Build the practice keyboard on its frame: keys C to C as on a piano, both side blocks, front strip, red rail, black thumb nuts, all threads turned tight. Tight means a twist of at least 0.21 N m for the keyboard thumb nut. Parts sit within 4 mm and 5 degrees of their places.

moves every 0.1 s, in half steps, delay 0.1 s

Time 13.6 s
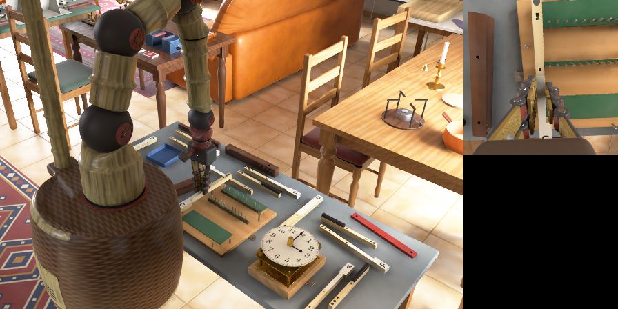C533 R480753582500600500574500433012e467581564

hold
R501500496
R500504497
R500506497
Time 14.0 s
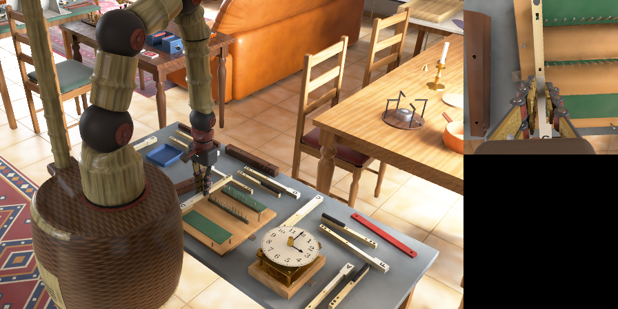C533 R480754582499600499574500433012e469582564

R500506497
R500508497
R500508497
R500506497
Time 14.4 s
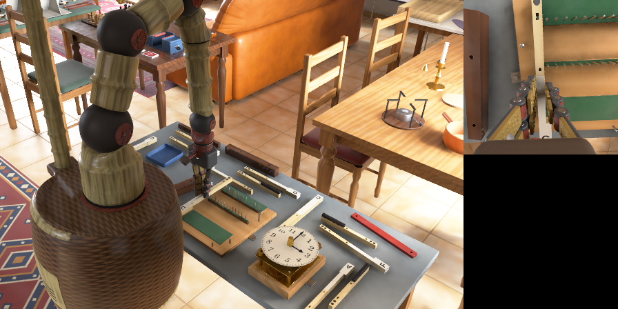C533 R480756582499600499574500433012e469584565

R500506497
R500508497
R500508497
R500506500
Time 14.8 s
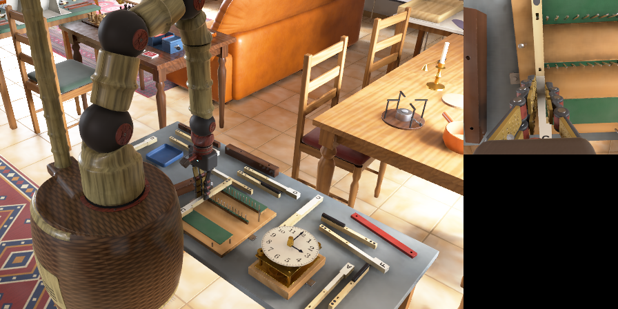C533 R480758582499600499574500433012e470586566

R500506500
R500506497
R500508497
R500506497
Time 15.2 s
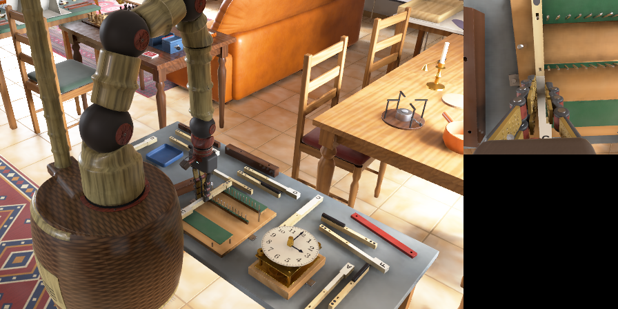C533 R480760582499600499574500433012e471588567

hold
hold
R500498497500500500510
R500498497500500500504
hold
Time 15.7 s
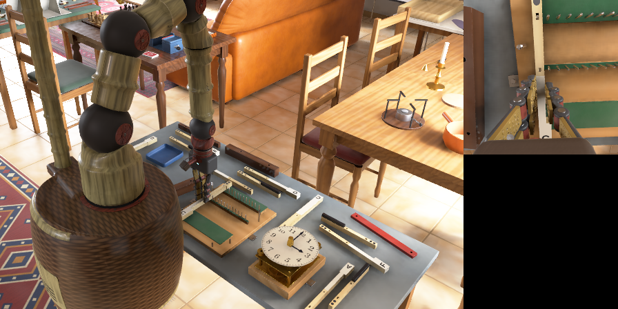C533 R480761582500600499574500433012e471588568

hold
R500498497
hold
hold
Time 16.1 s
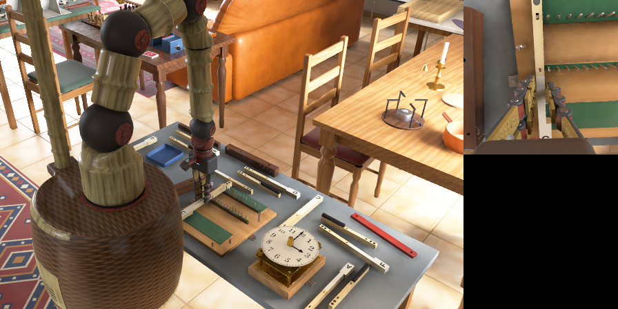C533 R480761582500600499574500433016e471589568

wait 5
R498496496
hold
hold
hold
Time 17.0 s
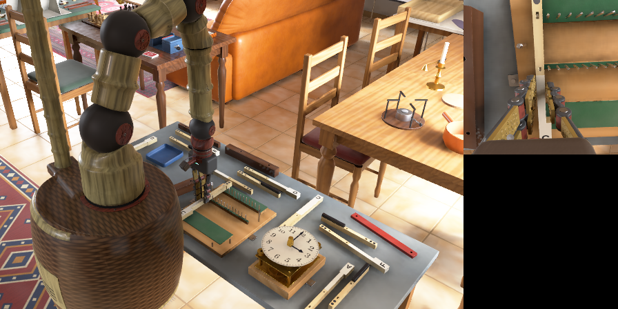C533 R480761582500600499574500433016e471589567

R501476498
R506452499
R523432509
R543428522500496500512
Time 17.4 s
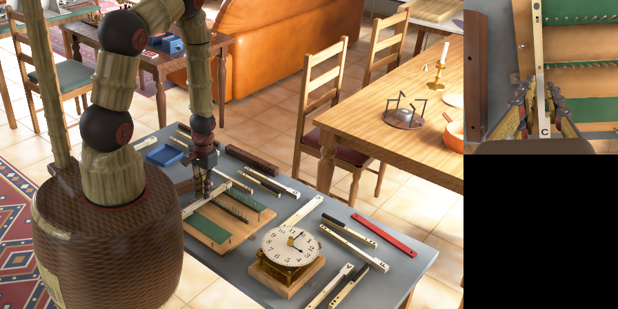C533 R481755582500600499574500433016e470585565

R570442540500478500500
R590464549500458500500
R591482548500442500500
R584490545500434500500
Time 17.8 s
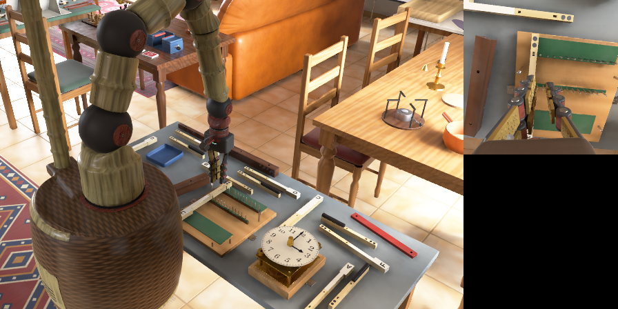C533 R496745590499600499586500450017e472578560

R573494539501430498500
R568496536501430498500
R565500533500430497500
R567502534501430498500
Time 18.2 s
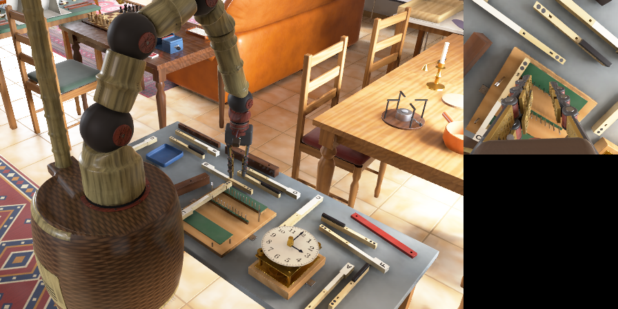C533 R512745599499600499600501498028e479582562

R565506536501430498500
R570508537501430498500
R576512539501430498500
R581514542501434498500
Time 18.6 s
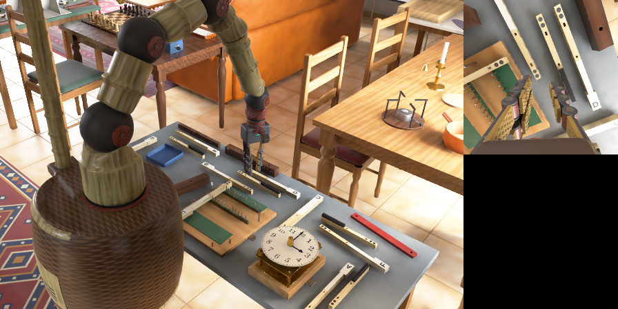C533 R526747607499600499588501547028e486589565

R579518544501448498500
R575522540501464498500
R553528526501482498500
R528528513
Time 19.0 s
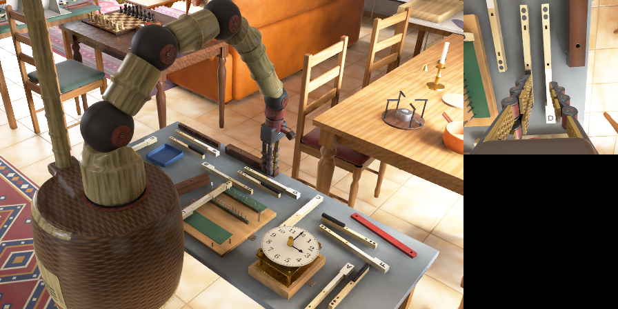C533 R542752617499600499567501574028e494600569

R508516503
hold
R498496496
hold
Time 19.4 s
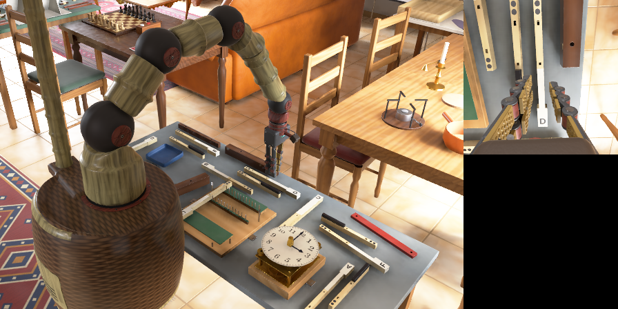C533 R544755618500600499567501575028e496605570

R500500497
R501514498
R500528497
R498542496
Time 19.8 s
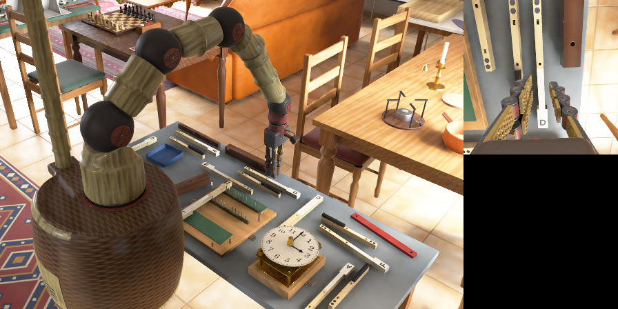C533 R545758618500600499567501575028e497606570

R498544499
R498536499
R500524497
R500510497
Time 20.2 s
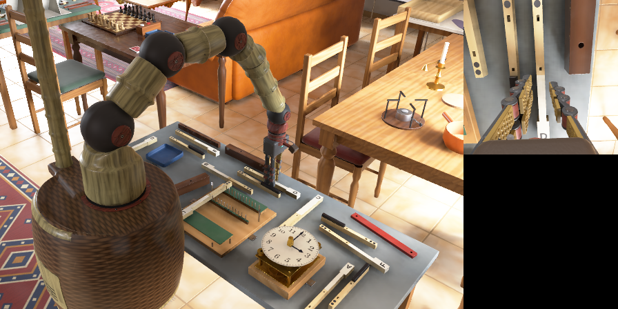C533 R544767618500600499567501575028e498613572

hold
hold
R500496497501500498472
hold
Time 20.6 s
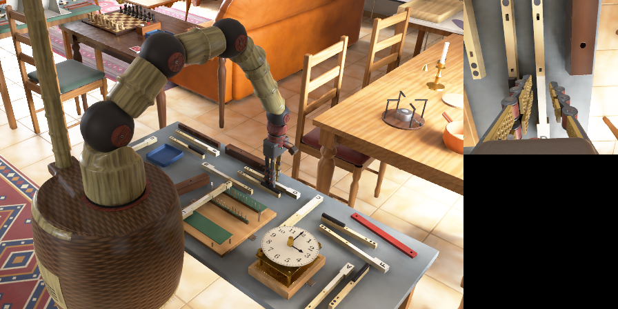C533 R544768618500600500567500574028e499614573

hold
hold
hold
hold
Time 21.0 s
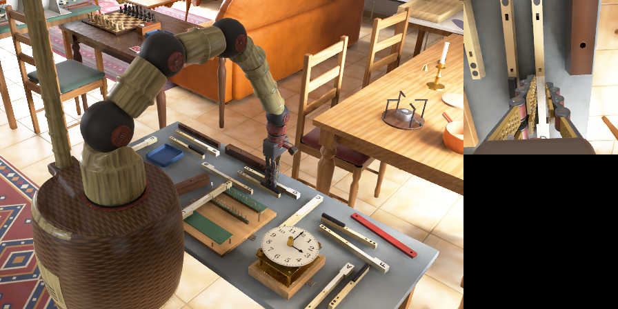C533 R544768618501600500567500575013e498614572

hold
hold
hold
hold
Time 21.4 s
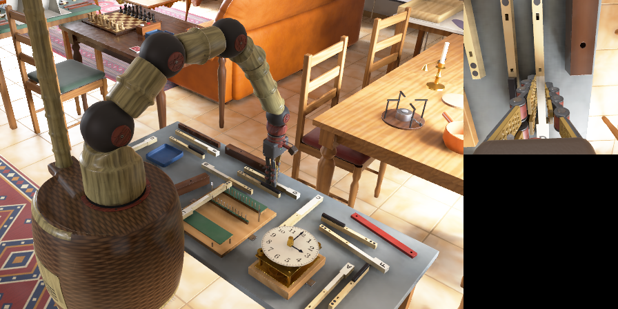C533 R544768618501600500567500575012e498614572

hold
hold
R500472497
R496448495
R482424487
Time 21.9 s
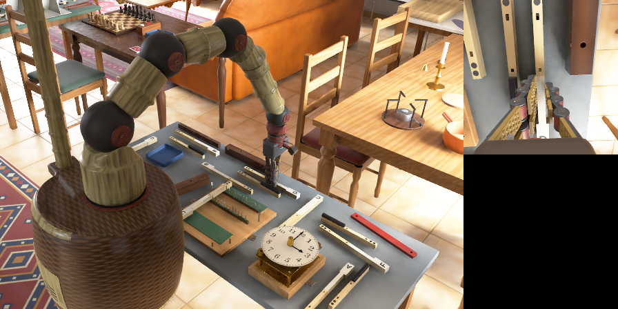C533 R544767618501600500567500574012e498613572

R461420471499502502500
R441430459499518502500
R426450448499536502500
R426470445499548502500
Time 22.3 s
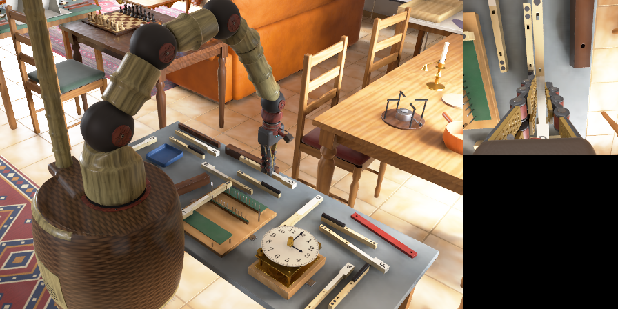C533 R537751613501600500570499571012e492597568

R436480452500556503500
R442488457500560503500
R445490460499558502500
R447490461499558502500
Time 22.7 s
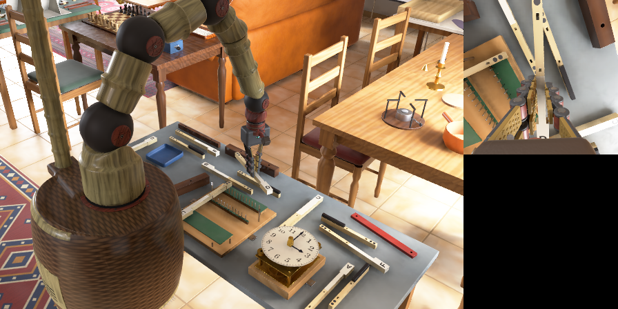C533 R523747603501600500592499539012e485588563

R447492461500558500500
R447496461500558500500
R449496462500558503500
R447498461500558503500
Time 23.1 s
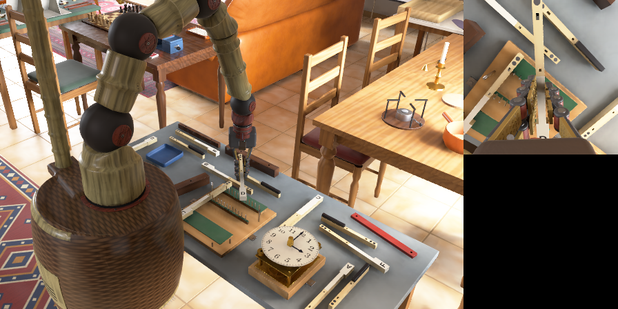C533 R512746595501600499600499497012e480583561

R445500460499558502500
R438502456499558502500
R435504454500556500500
R429510448502548501500
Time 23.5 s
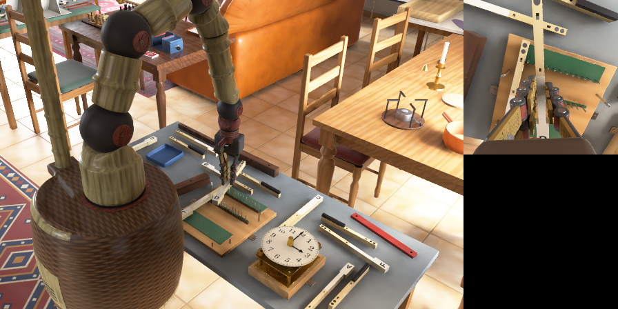C533 R501747588500600499590499456012e476580559

R429514448502536501500
R447522461499520502500
R469526477
R489518492
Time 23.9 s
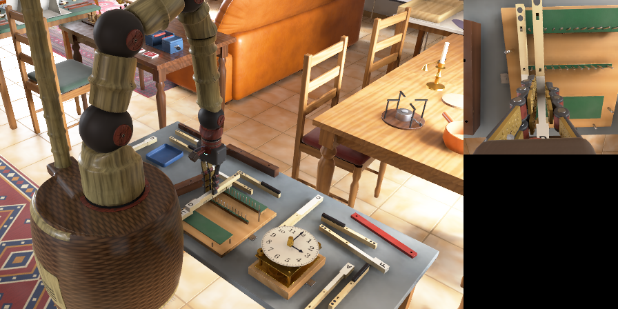C533 R487750578500600499575499434012e472580558

hold
hold
R498494496503500500500
hold
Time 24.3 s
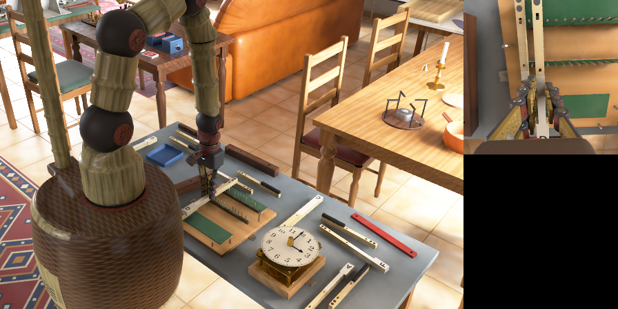C533 R486753577499600498575499434012e472582560

hold
R501498498
R501500498
R501502498
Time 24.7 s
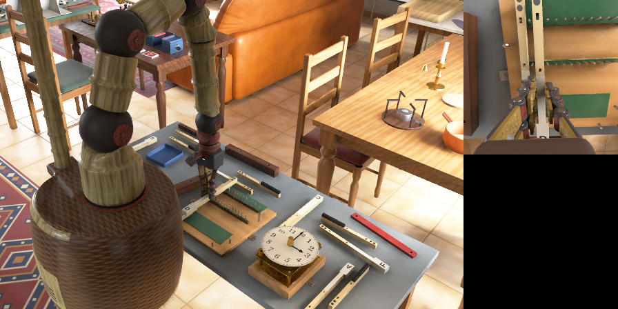C533 R485753577499600499575500434012e472582559

R500504500500502500500
R500506500
R500506497
R500506497
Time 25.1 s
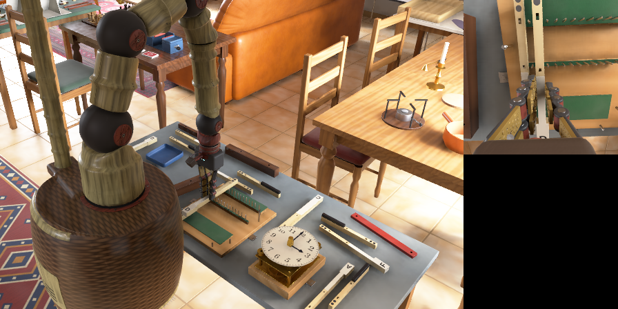C533 R486755577499600499574500433012e473583560

R500506497
R500508497
R500508497
R500506497
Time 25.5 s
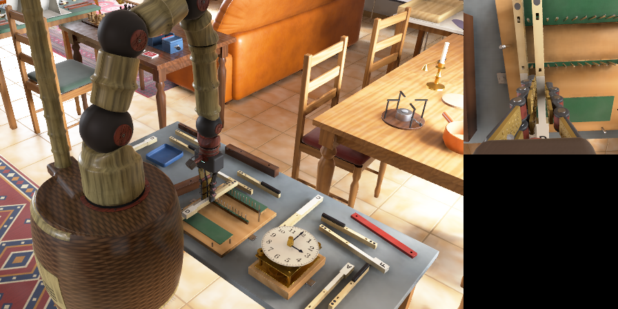C533 R485757577499600499574500433012e474585561

R501506498
R500506497
R500506497
R500506497
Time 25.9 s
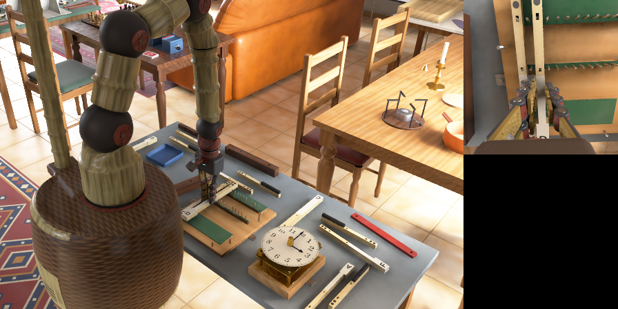C533 R486759577499600499574500433012e474587562

R500508497
R500508497
hold
hold
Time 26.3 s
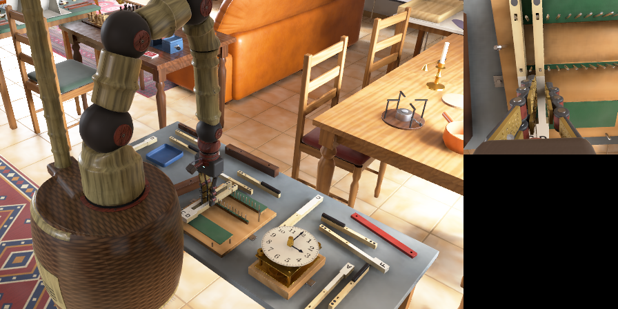C533 R486761577499600499574500433012e475589563

R498498499500500500510
R498498499500500500504
hold
R500498497
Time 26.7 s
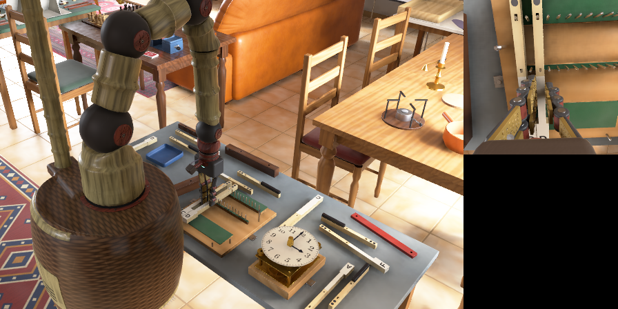C533 R485761577500600499574500433012e475589563

hold
hold
hold
hold
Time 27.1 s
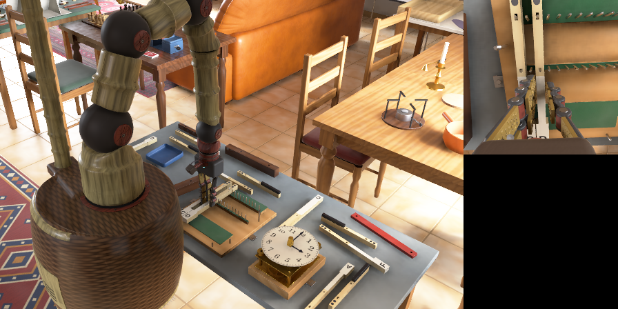C533 R485761577499600499574500433016e475589563

hold
R500474500
R498450506
R494436538
R488440570500496500512
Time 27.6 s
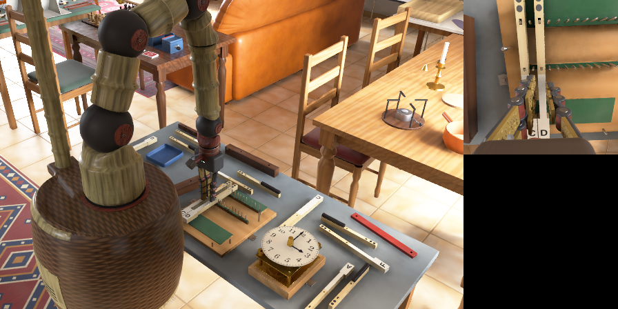C533 R485755578499600499574500433016e473585562

R485454601500482500500
R484470615500466500500
R483478620500452500500
R483480620502444501500
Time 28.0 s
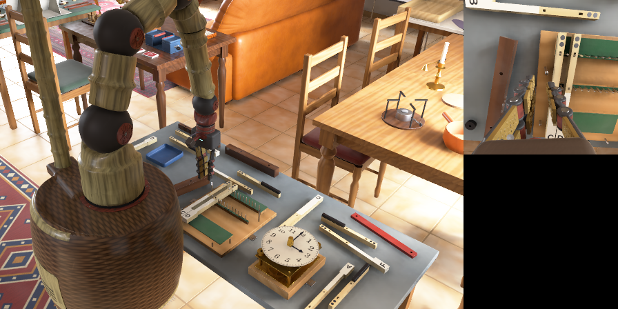C533 R482747600500600499584499446022e464580566

R482482619502436501500
R481484620502432501500
R481488620502428501500
R481492620502426501500
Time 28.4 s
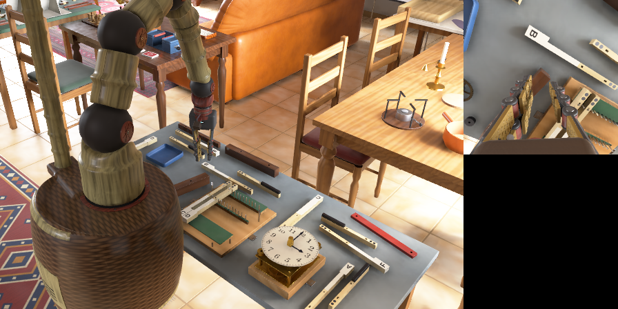C533 R478744626500600498600499491028e458583576

R482496619503426500500
R483498620504428501500
R482502619502434501500
R482504619502438501500
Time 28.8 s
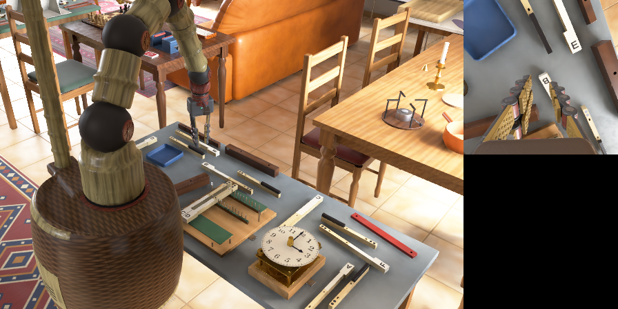C533 R474744652500600499590500543028e454592587

R483508620503444500500
R483510617504454501500
R483520607504472501500
R485530591503488500500
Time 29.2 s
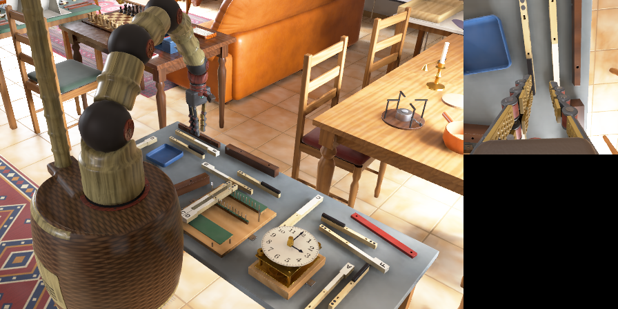C533 R471747677500600499569501573028e452607598

R491538556
R497538525
R500522503
R501504496
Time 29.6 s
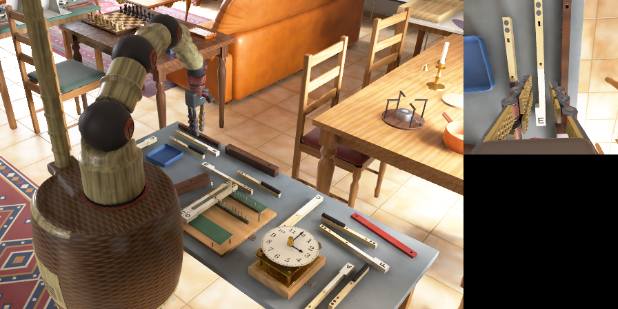C533 R469755688500600499567501575028e450622605

hold
hold
R500514497
R501532498
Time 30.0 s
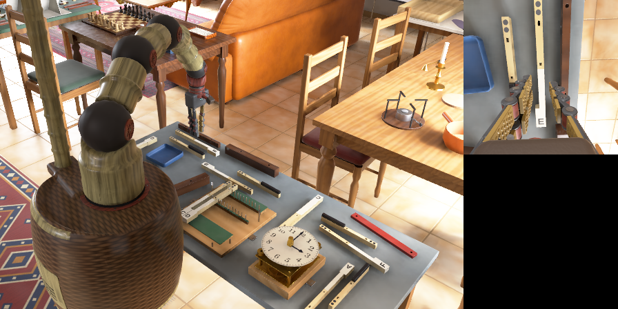C533 R469755688500600500567500574028e450623605

R501544496
R501542498
R499536494
R499526494
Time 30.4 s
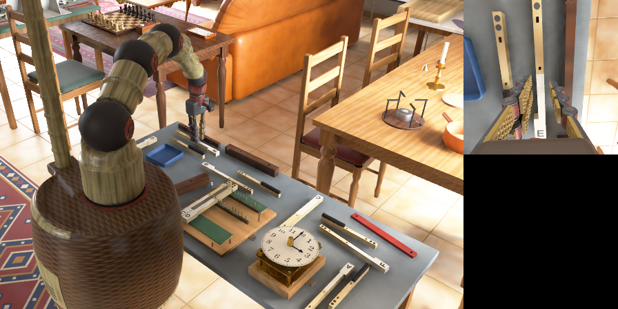C533 R469765688500600499567500574028e451630606

R500508497
R500500497
hold
R500496497500500500472
R500496497
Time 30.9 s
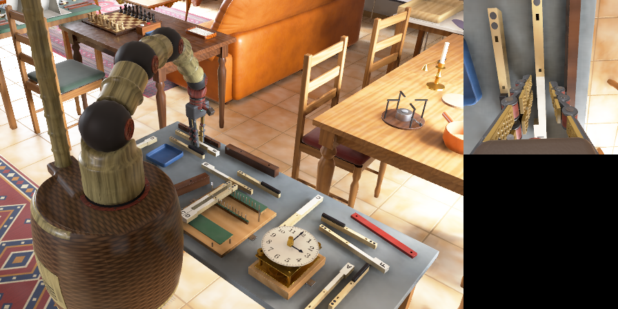C533 R469768688500600500567500574028e451633607

hold
Re501508508
hold
hold
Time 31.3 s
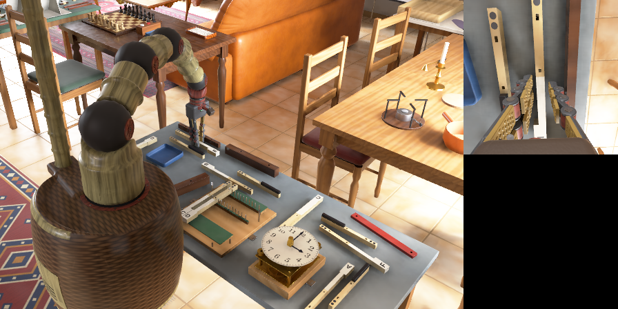C533 R469768688500600499567500574022e451633607

hold
hold
hold
hold
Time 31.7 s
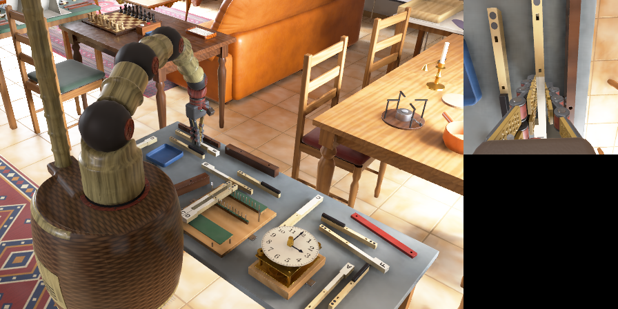C533 R469768688500600499567500574012e451632607

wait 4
R500494497
hold
hold
hold
R499470494
